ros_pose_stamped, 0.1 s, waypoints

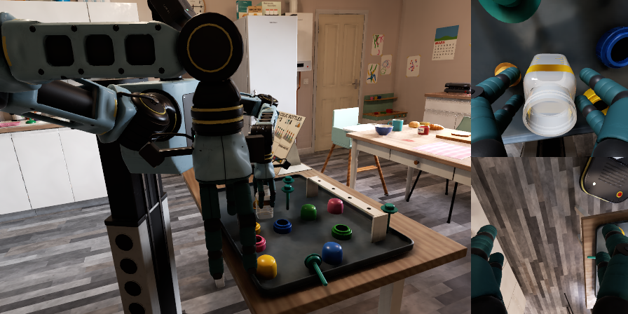R 292 -450 293, 0 0 -100, -34 94 0, 112, tips 19 -66 131, 19 66 131, -19 66 131, -19 -66 131. L 288 115 72, 0 0 -100, 29 -96 0, 64, tips 18 41 131, 19 -40 131, -19 -40 131, -19 40 131. Base. Camera 374 -766 492, -19 94 -29, 98 18 -5
right_pose: {position: {x: 0.2919, y: -0.4499, z: 0.2928}, orientation: {x: -0.172, y: 0.985, z: -0.002, w: 0.001}}
right_gripper: {position: 0.1117}
right_thumb: {thumb_x: 0.0186, thumb_y: -0.0659, thumb_z: 0.1311}
right_index: {index_x: 0.0186, index_y: 0.0659, index_z: 0.1311}
right_middle: {middle_x: -0.0186, middle_y: 0.0658, middle_z: 0.1312}
right_ring: {ring_x: -0.0186, ring_y: -0.0658, ring_z: 0.1312}
left_pose: {position: {x: 0.2879, y: 0.1151, z: 0.0719}, orientation: {x: -0.989, y: -0.147, z: -0.001, w: 0.002}}
left_gripper: {position: 0.0645}
left_thumb: {thumb_x: 0.0183, thumb_y: 0.0406, thumb_z: 0.1309}
left_index: {index_x: 0.0186, index_y: -0.0401, index_z: 0.1312}
left_middle: {middle_x: -0.0186, middle_y: -0.0402, middle_z: 0.1314}
left_ring: {ring_x: -0.0186, ring_y: 0.0399, ring_z: 0.1313}
base: {forward: 0.0000, left: 0.0000, turn_left: 0.000}

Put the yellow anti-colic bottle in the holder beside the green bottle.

right_pose: {position: {x: 0.2919, y: -0.4504, z: 0.2926}, orientation: {x: -0.166, y: 0.986, z: 0.002, w: 0.000}}
right_thumb: {thumb_x: 0.0186, thumb_y: -0.0658, thumb_z: 0.1312}
right_index: {index_x: 0.0186, index_y: 0.0657, index_z: 0.1312}
right_middle: {middle_x: -0.0186, middle_y: 0.0657, middle_z: 0.1312}
right_ring: {ring_x: -0.0186, ring_y: -0.0657, ring_z: 0.1312}
left_pose: {position: {x: 0.2883, y: 0.1147, z: 0.0713}, orientation: {x: -0.989, y: -0.148, z: -0.001, w: -0.001}}
left_thumb: {thumb_x: 0.0183, thumb_y: 0.0404, thumb_z: 0.1309}
left_index: {index_x: 0.0186, index_y: -0.0400, index_z: 0.1312}
left_middle: {middle_x: -0.0186, middle_y: -0.0412, middle_z: 0.1314}
left_ring: {ring_x: -0.0186, ring_y: 0.0409, ring_z: 0.1312}
base: {forward: -0.0004, left: -0.0001, turn_left: 0.000}
